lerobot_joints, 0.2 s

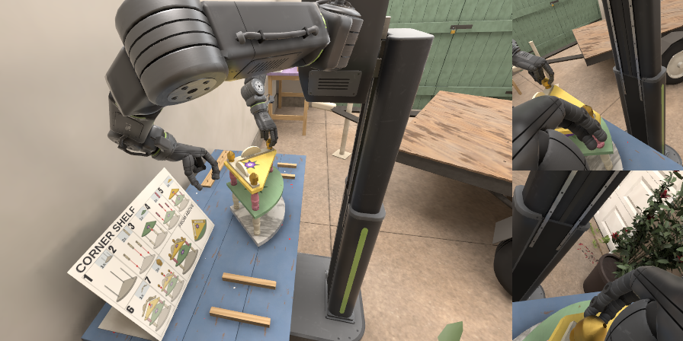R joints 80 47 -126 126 94 -39 -66, 239 -109 285, 0 -1 -100, -65 76 -1, 20, tips 13 22 104, 21 55 106, 5 56 106, -9 35 47, -18 35 43. L joints 103 61 -135 103 133 -75 -86, 326 284 373, -39 17 -91, 41 91 0, 40, tips 13 -13 104, 20 -65 106, 6 -66 105, -8 -34 56, -18 -33 50. Torso joints 933. Base. Camera 87 741 729, 20 -81 -55, -98 -21 -4
{"right_j1.pos": 80.0, "right_j2.pos": 47.3, "right_j3.pos": -126.3, "right_j4.pos": 126.2, "right_j5.pos": 94.0, "right_j6.pos": -38.5, "right_j7.pos": -66.5, "right_grip.pos": 25, "right_thumb_x.pos": 12.6, "right_thumb_y.pos": 22.2, "right_thumb_z.pos": 104.1, "right_index_x.pos": 20.6, "right_index_y.pos": 54.7, "right_index_z.pos": 105.7, "right_middle_x.pos": 4.8, "right_middle_y.pos": 55.6, "right_middle_z.pos": 105.7, "right_ring_x.pos": -8.6, "right_ring_y.pos": 35.1, "right_ring_z.pos": 47.2, "right_little_x.pos": -18.2, "right_little_y.pos": 35.2, "right_little_z.pos": 42.9, "left_j1.pos": 102.8, "left_j2.pos": 61.0, "left_j3.pos": -134.5, "left_j4.pos": 102.6, "left_j5.pos": 133.2, "left_j6.pos": -74.7, "left_j7.pos": -85.6, "left_grip.pos": 49, "left_thumb_x.pos": 12.6, "left_thumb_y.pos": -13.3, "left_thumb_z.pos": 104.3, "left_index_x.pos": 20.0, "left_index_y.pos": -65.3, "left_index_z.pos": 105.6, "left_middle_x.pos": 5.5, "left_middle_y.pos": -65.6, "left_middle_z.pos": 105.1, "left_ring_x.pos": -8.4, "left_ring_y.pos": -33.9, "left_ring_z.pos": 55.7, "left_little_x.pos": -17.9, "left_little_y.pos": -33.0, "left_little_z.pos": 50.2, "t1.pos": 933.3, "forward.pos": 0.0, "left.pos": 0.0, "turn_left.pos": 0.0}

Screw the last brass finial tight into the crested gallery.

{"right_j1.pos": 79.8, "right_j2.pos": 48.1, "right_j3.pos": -126.0, "right_j4.pos": 126.4, "right_j5.pos": 94.1, "right_j6.pos": -38.1, "right_j7.pos": -66.5, "right_grip.pos": 7, "right_thumb_x.pos": 13.1, "right_thumb_y.pos": 24.7, "right_thumb_z.pos": 103.6, "right_index_x.pos": 20.1, "right_index_y.pos": 52.2, "right_index_z.pos": 105.1, "right_middle_x.pos": 4.8, "right_middle_y.pos": 53.1, "right_middle_z.pos": 105.2, "right_ring_x.pos": -8.4, "right_ring_y.pos": 34.9, "right_ring_z.pos": 47.3, "right_little_x.pos": -17.7, "right_little_y.pos": 34.8, "right_little_z.pos": 43.2, "left_j1.pos": 102.7, "left_j2.pos": 60.8, "left_j3.pos": -134.5, "left_j4.pos": 102.3, "left_j5.pos": 133.4, "left_j6.pos": -74.7, "left_j7.pos": -85.7, "left_grip.pos": 49, "left_thumb_x.pos": 12.7, "left_thumb_y.pos": -13.0, "left_thumb_z.pos": 104.3, "left_index_x.pos": 20.0, "left_index_y.pos": -65.4, "left_index_z.pos": 105.6, "left_middle_x.pos": 5.5, "left_middle_y.pos": -65.7, "left_middle_z.pos": 105.1, "left_ring_x.pos": -8.5, "left_ring_y.pos": -34.0, "left_ring_z.pos": 55.0, "left_little_x.pos": -17.7, "left_little_y.pos": -33.1, "left_little_z.pos": 50.3, "t1.pos": 933.4, "forward.pos": 0.2, "left.pos": 0.0, "turn_left.pos": 0.0}
